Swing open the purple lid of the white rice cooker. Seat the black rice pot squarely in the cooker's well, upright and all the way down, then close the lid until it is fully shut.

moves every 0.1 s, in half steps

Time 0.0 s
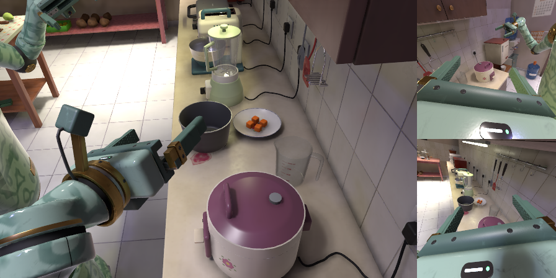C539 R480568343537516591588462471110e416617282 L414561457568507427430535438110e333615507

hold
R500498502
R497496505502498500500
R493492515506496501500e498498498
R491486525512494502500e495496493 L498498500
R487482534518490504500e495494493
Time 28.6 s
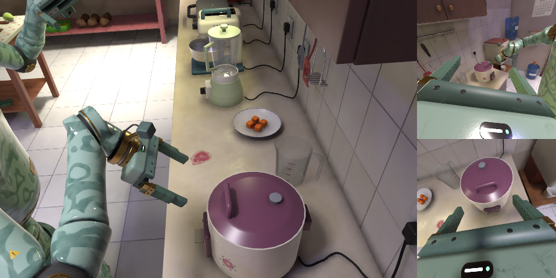C539 R480624369574567503504500400110e447599296 L414561457568507427430535438110e333614507

done
